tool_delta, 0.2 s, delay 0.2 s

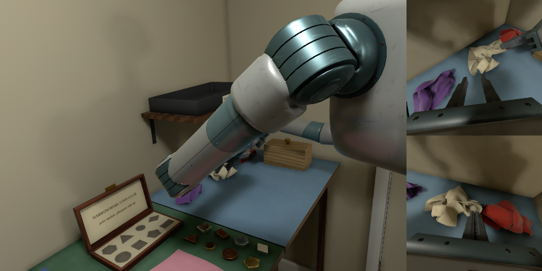R 123 530 1333, -59 73 35, 51 0 86, 2. L 42 505 1140, -25 71 66, 93 0 36, 40. Base. Camera 589, -2 30 95, 100 8 0

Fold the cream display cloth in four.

R500500500499500501498 L516504523500500500500 B500500500
